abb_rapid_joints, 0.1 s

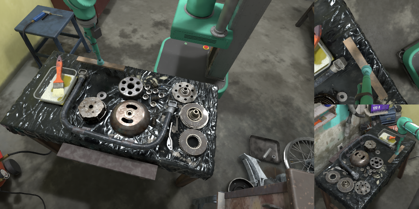R joints -51 20 54 40 -157 -79 -84, 457 495 41, -1 0 -100, -38 -92 0, 0. Torso joints 286. Camera 112 1009 666, 6 -50 -86, -97 -22 6
MoveAbsJ [-51.1,19.8,53.8,39.7,-157.2,-79.0,-84.3], vmax, fine, tool0;
g_MoveTo 0.0;
Set_torso [285.9];

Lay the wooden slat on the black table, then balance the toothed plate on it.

MoveAbsJ [-49.7,24.8,51.2,36.8,-157.7,-79.5,-84.9], vmax, fine, tool0;
